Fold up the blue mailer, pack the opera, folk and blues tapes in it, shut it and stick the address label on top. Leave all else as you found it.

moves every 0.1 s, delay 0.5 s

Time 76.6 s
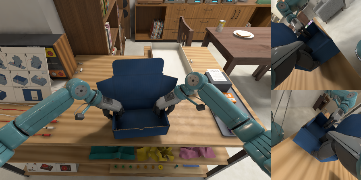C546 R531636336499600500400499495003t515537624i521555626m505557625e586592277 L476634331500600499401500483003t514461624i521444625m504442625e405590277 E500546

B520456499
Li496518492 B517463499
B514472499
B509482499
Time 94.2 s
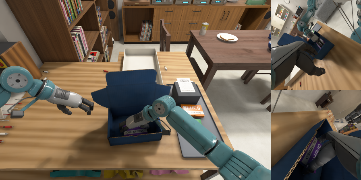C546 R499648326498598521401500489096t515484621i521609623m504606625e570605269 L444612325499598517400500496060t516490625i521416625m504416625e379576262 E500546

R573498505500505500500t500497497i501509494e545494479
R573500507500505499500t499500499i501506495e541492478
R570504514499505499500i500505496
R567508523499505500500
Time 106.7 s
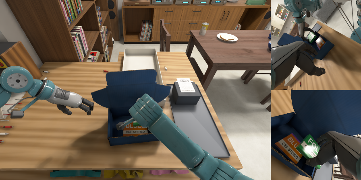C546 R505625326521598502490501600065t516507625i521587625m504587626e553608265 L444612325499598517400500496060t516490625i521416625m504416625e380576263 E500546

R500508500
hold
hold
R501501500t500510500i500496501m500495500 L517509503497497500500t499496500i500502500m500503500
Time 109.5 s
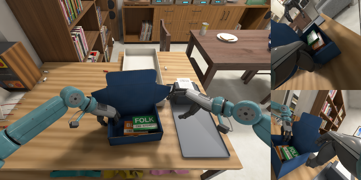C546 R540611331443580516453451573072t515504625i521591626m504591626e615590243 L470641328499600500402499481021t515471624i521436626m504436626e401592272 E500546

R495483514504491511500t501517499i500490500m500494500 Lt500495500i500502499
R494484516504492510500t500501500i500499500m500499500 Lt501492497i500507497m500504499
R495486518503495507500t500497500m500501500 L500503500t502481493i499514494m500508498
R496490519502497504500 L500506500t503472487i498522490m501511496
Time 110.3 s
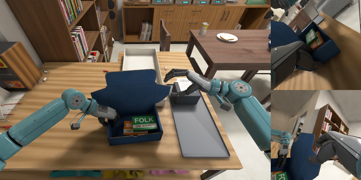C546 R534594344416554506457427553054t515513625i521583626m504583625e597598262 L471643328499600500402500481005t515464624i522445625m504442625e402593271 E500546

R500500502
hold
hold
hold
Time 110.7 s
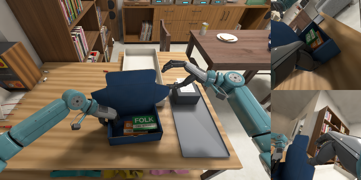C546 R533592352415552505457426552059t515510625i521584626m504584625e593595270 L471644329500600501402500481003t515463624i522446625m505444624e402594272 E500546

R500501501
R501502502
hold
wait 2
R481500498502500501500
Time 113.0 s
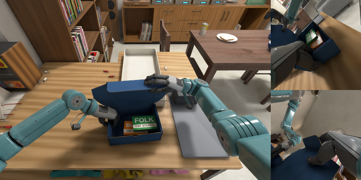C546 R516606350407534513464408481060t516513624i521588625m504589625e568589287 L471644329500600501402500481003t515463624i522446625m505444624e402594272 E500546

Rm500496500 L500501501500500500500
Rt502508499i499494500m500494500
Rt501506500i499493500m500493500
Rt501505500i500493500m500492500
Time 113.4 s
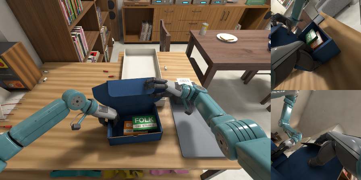C546 R515609350407535513464408486061t513511624i522583625m504591625e568589287 L471644329500600501402500481003t515463624i522446625m505444624e402594272 E500546

Rt500504499i500493499 L500500501
Rt500504499i500493499m500492499
Rm500491499
Rt500502500i500494500
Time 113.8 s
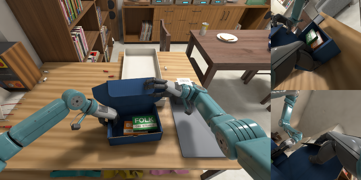C546 R515610350407535513464408486048t515523623i521582625m504590625e568589286 L471643329500600501402500481004t515463624i522446625m505444625e402594272 E500546

R503501501500500499500 Lt503477491i498516493m500508497
R514486500504498499500t500495501i500501500m500496500 L500501500t501491497i499506498m500503499
R528469499509496499500t499481503i500512501m500505501 Lt500501500i499500500m500499500
R541468498503500498500t499471501i500519500m500513500 Li499499500
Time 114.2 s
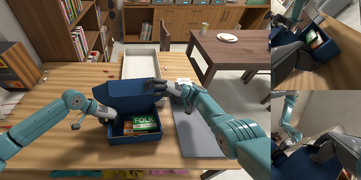C546 R515610350407535513463408486040t516527623i521578625m504588625e568589286 L471643329500600501402500481004t515463624i522446625m505444625e402593271 E500546

R547479498492507496500t499474500i500518500m500512500 Lt500501500i500498500m500498500
R536494493487513494500t499480498i500510499 Lt500501500i500498500m500498500
R518504488487517491500t500491499 Lt500505500i500494500m500494500
R507510485487519489500t500498500e530524449 L500500499499500500500t500511500i500485500m500489500
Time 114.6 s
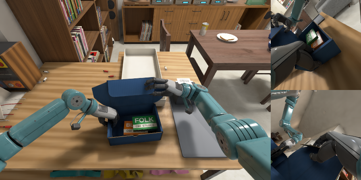C546 R519605350407535513463409480037t516527623i521576625m504582625e572589285 L471643328500600501402500481005t516464624i523445626m505443625e402593271 E500546

R504513482486522487500 Lt500516500i499482499m500486500
R501516479485525485500 Lt500517500i499482500m500485500
R499514479486524485500t500501500 L500493500t500516500i499485500m500484500
R499512482488521487500 L499482500t500510500
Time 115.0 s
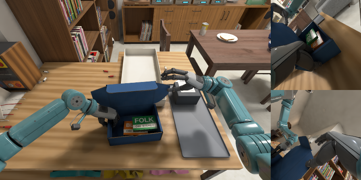C546 R535599347412544520455411495083t515497624i521595625m504595625e586599270 L470643328500600501402500481010t516467624i522443626m505441625e401593271 E500546

R499512484489520488500 L499476500
R497511485489519488500e514493485 L500475500
R496510486489518489500e494508488 L500475500
R497511488489518489500 L500476500
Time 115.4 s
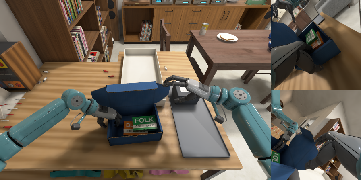C546 R537606340434567535441426532083t515497624i521596625m504595625e600602248 L471643328500600500402500481044t515483624i522423625m505425625e401593272 E500546

R492514489488521487500 L492475495501501501500
R484516491486525484500 L480472488502502501500
R471516494484527482500 L467473487503502501500
R457514499484527482500 L459478491506502501500
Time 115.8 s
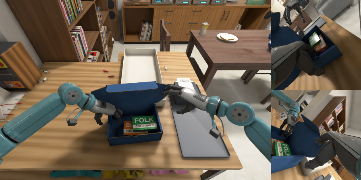C546 R537611334456582537441442557083t515498624i521596625m504595625e607598242 L470634328500600500402500481059t515491624i521416626m505416625e400591273 E500546

R447513503485525483500e422503548 L455482494509503501500
R443512504485524484500e424490548 L454482495510503501500
R456508504489519487500 L465486497507502501500
R478502501 L484494499503500501500
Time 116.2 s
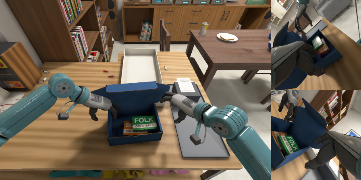C546 R533619328488595528458470586083t515498624i521596625m504595625e585612244 L464621325499600503402499482060t515491624i521416626m505416625e391584271 E500546

R496501500
R502501500500500500500
L500500500
hold
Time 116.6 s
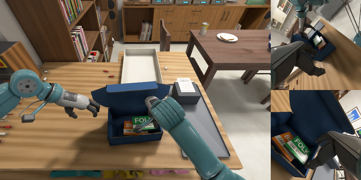C546 R512624328517598504489498599083t515498624i521596625m504595625e553610262 L445612323498599516401500486060t515491624i521416626m505416625e378576260 E500546

hold
hold
R500500499
hold
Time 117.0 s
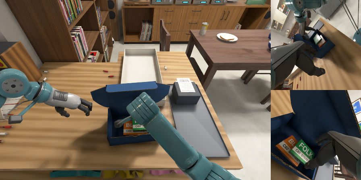C546 R509624328521598501493501600083t515498624i521596625m504595625e551609262 L443612323497598517401499486060t515491624i521416626m505416625e377576259 E500546

hold
hold
R501518503
R501534506
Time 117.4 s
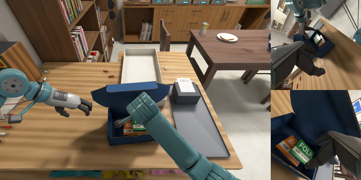C546 R509624328521598501493501600083t515498624i521596625m504595625e552609262 L443612323497599517401499486060t515491624i521416626m505416625e377576259 E500546

R501536504501500500500
R500528502
R500516500
hold
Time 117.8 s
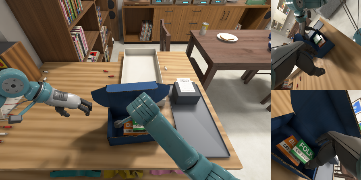C546 R509627328521598501493501600083t515498624i521596625m504595625e552610261 L443612323497599517401499486060t515491624i521416626m505416625e377576260 E500546

hold
hold
hold
Rt500504500i500496500m500497500
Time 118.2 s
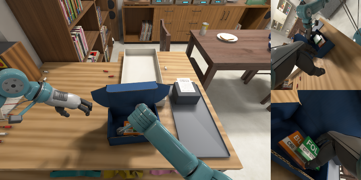C546 R509639330521598502493500600083t515498624i521596625m504595625e554612258 L443612323497599517401499486060t515491624i521416626m505416625e377576260 E500546

Rt500509500i500490500m500492500
Rt500513500i500487500m500488500
Rt500513500i500488500m500488500
Rt500503500i500498500m500501500
Rt501508500i500496500m500501499
Rt501514500i499493500m500500499
Rm500497499
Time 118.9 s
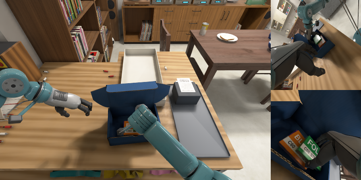C546 R509639330521598502493500600072t515503624i521589625m504590625e554612258 L443612323497599517401499486060t515491624i521416626m505416625e377576260 E500546

Rt500515500i499489500m500494500
hold
Ri500489500
hold
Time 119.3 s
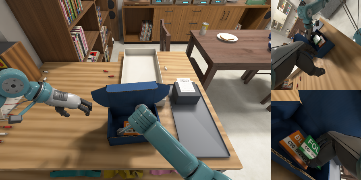C546 R509639330521598502493500600066t515506624i521587625m504588625e554612258 L443612323497599517401499486060t515491624i521416626m505416625e377576260 E500546

hold
R496498499
R492496497500499501500
R485496495e496496507
R479497494500500500500e495494512
R479499494e494493513
R482502495e495494511
R489504497e499495508
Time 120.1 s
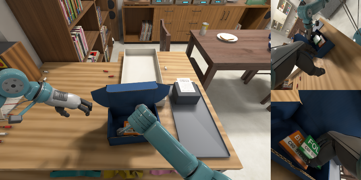C546 R508639329521598502493500600065t515506624i521586625m504587625e553612258 L443612323497599517401499486060t515491624i521416626m505416625e377576259 E500546

R495504499e502497506
R499503500
hold
hold
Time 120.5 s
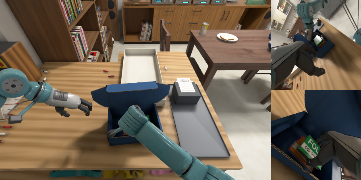C546 R501638327521598502493500600065t515506625i521586625m504587625e551610262 L443612323497599517401499486060t515491624i521416626m505416625e377576259 E500546

Rt501508500i500495500m500498500
Rt500499500i500499500m500499500
Ri500501500m500501500
Rt500499500i500502500m500502500
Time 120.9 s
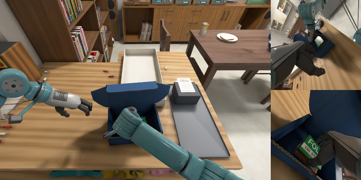C546 R498639326521598502493500600065t515506624i521586625m504587625e551608264 L443612323497599517401499486060t515491624i521416626m505416625e377576260 E500546

Rt500499500i500503500m500503500
Rt500498500i500503500m500503500
Rt500493500i500508500m500508500
hold
Rt501496500
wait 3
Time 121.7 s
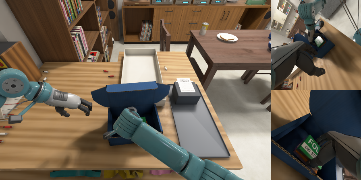C546 R498640326521598502493500600072t514503624i521590625m504590625e551608264 L443612323497599517401499486060t515491624i521416626m505416625e377576260 E500546

R500488500
R501474501500499500500e503492513
R508463500500492500500e517489520
R517461499499484500500e529490518
R526474500499474500500
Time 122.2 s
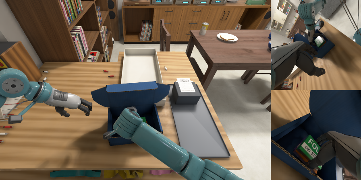C546 R498639326521598502493500600084t515497624i521596625m504596625e551608264 L443612323497599517401499486060t515491624i521416626m505416625e377576259 E500546

R533489501500465500500
R536497501500462500500e561494492
R536498501500462500500e558488491
R536498501500461500500e556481493
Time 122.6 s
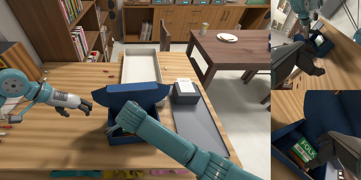C546 R502626326520598504481500598084t515497624i521596625m504597625e558605270 L443612323497599517401500486060t515491624i521416626m505416625e377576259 E500546

R536498501499461500500
R537498502499462500500
R537498503499462500500
R537497503499462500500
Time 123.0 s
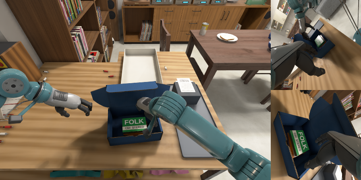C546 R516622327515598514433500574084t515497624i521596625m504597625e583601268 L443612323497599517401500486060t515491624i521416626m505416625e377576259 E500546

R534497503500464501500
R520499502500477501500
R506500500
hold
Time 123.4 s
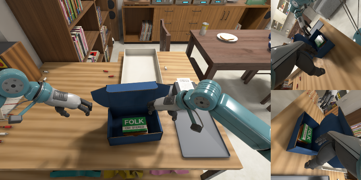C546 R531621327506598520403501524084t515497624i521596625m504597625e603590267 L443612323497599517401500486060t515491624i521416626m505416625e377576259 E500546

hold
hold
hold
R504484511502494512500t500505500i500495500m500495500 L501489507506507488500t500505500i500495500m500495500
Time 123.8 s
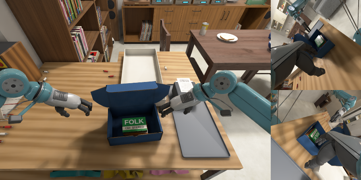C546 R540621328497598521401500490084t515497624i521596625m504597625e607584268 L443612323497599517401499486060t515491624i521416626m505416625e377576259 E500546

R509467523504488525500 L501477515511513477500
R511460528505486530500t500505500i500495500m500495500 L501473519513514472500
R509461528505486530500t500503500m500499500 L502473520514514472500i500498500
R508462529505486530500t500512501i500492501m500496500 L502474520514515472500
R505464528505486529500t500503500i500498500m500499500 L505475521514514473500
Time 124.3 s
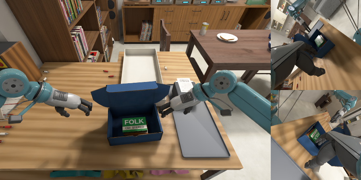C546 R541618330490597521401493487082t515498624i521595625m504596625e607584268 L444610324505598520401507490061t515491624i521415626m505415625e377576258 E500546

R495469525504489524500t500510500i500493500m500496500 L513478523511512477500
R482475522503492516500t500495499i500503499m501500500 L522481523508509483500
R471484517502496508500 L529485522505505491500
R467492512i500504500m500501500 L531492519
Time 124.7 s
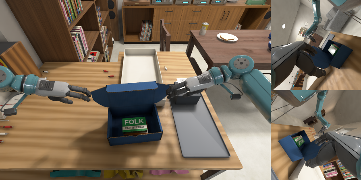C546 R543600342444580521419453465070t516505625i521589626m504591625e601583276 L446597333549581532413546516069t515496624i521411626m505411625e381582259 E500546

R474507505 L525506510
R483520499500500499500 L517520502501500501500
R489523493504499495500 L511523496503501506500
R492520491507499489500 L510520493504500512500
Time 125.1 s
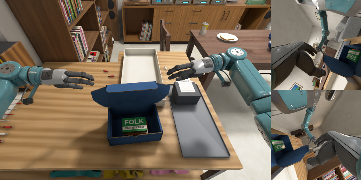C546 R536588351423561516439436453066t515507624i521588625m504589625e587576289 L456588343573561532431564534070t515496624i521411626m505411625e394587271 E500546

R494516489508503483500 L509516490504497518500
R494514487507509479500 L510514489502492522500e481490491
R492510486500517479500 L512509489495483521500e479487491
R488506486492523483500 L514505489488476516500
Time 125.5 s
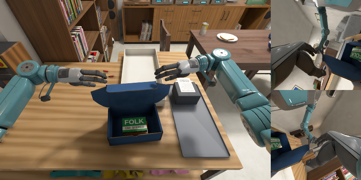C546 R528593352423562517439437452070t515504624i521589625m504589625e582578290 L464593345572561532431563535070t515496624i521411626m505411625e399589274 E500546

R486504486488525489500 L516503490486475508500
R484503487488523494500m501498501 L518502491487477503500
R483502489493517498500t501503501m501498501 L519501493492484500500m499501501
R482502489498509500500 L519501494498491499500t502497501m499501501
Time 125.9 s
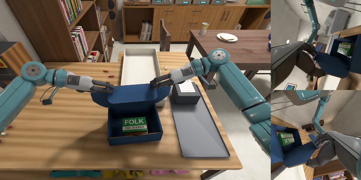C546 R525600347448580531418463457071t515504624i521589625m504591625e591584282 L468600341545580541411537525071t515496624i521410626m504410625e392586271 E500546

R482503490503501502500t502505501e500505496 L519502494504499499500t503496501
R483504491507495503500t503506501 L518503494508504499500
R490503495t502505501i500498500m499499500 L512503497506504499500t502495500i500501500m500501500
Rt501508500i500496500m499497499 Lt502491500i500504500m500503499
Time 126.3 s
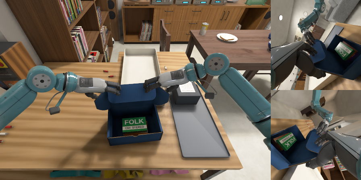C546 R520601341467589532406469490073t514501624i521589626m505589625e596586276 L474601337526589538405531490072t513498624i521411626m505411625e391585270 E500546

R498502501500499500500t501511500i500493500m500496499 Lt501486500i500508500m500504499
R499502501i500495500m500497500 Li500506500
Rt501508500i500499500m500498500 Lt501491501i500501500m500501500
Rt501504500i500503500m500500501 L501500501499500497500t502495501i500497500
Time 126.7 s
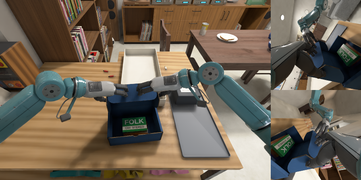C546 R513601338464586537407467486071t515503625i521589626m505588625e596588274 L481601334527585545406533494072t514498624i521411626m504412625e393587270 E500546

R498501502t501503500i500504500 L497497505498494485500t502496501i500495500m500500501
R498501503498500500500t501502500i500504500 L493494509495487473500t502498500i500495500m500497501
Rm500501500 L490494513486479470500
Rt501502501i500502500 L491497513482480476500t502496500
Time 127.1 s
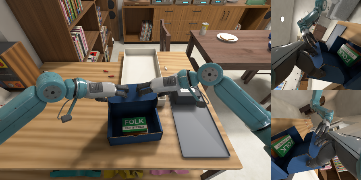C546 R514601338464585538407468485067t515503624i521583626m504587625e596588274 L481601334527585545406533495066t514497624i521417626m504413625e393587270 E500546

R499502501499499500500t501502501 L496499508489489488500
Rm500501500 Lt502495501
hold
R500500500500500500500t501507500i500498500m500499500 L500500500500500500500t502494501
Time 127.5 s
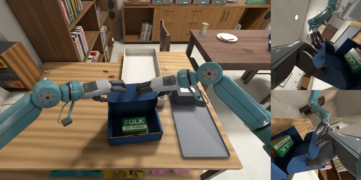C546 R513601338464586537407467486071t514502624i521588626m504587625e596588275 L479599337544579543423558474071t514498624i521411626m504412626e392592262 E500546

Rt501508500i500497500
Lt503494500
Rt501508501i500498500m500498500 Lt503493500
hold
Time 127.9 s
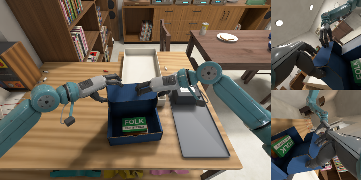C546 R513601338464586537407467485072t514501624i521588626m504588625e596588275 L478598339548578539432562461072t514498624i521411626m504411626e392594260 E500546

Rt501506501
R499501501t501505500i500501500m500499500 L499500502498498497500
R499501502499500501500t501504500i500502500 L498499505495495494500
R499501502t501503500 L497500509485490492500t503493501
Ri500502500 L496503513473485492500
R499502499500500500500t501503500 L501507511469494501500
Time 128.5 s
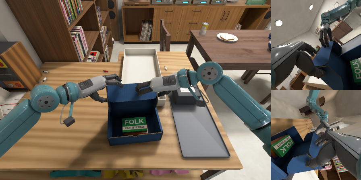C546 R513601338464586537407467485069t515502624i521585626m504588625e596588275 L478598338548578539432561461071t514497624i521411626m504411626e392594260 E500546

R500503497503500501500 L508509506472510513500t504493500
R501509486511498502500t501503500 L511512491485517515500
R503516474520497502500 L510512475503514510500i500503500
R504524466526496502500m500500501 L508516465515510505500i501504500
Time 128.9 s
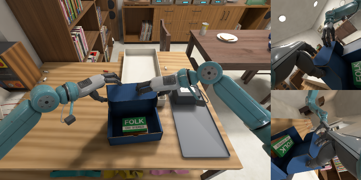C546 R513601338464586537407467485071t515502624i521587626m504588625e596588275 L477598340550579535439561449070t514496624i521411626m504411626e394596259 E500546

R504530467528494501500 L506521464520509502500
R505534473527493498500 L505524468520511502500i502505501
R505536479525494495500i500501500 L504526472519513503500i502506501
R505534486523495492500 L502525478517514506500
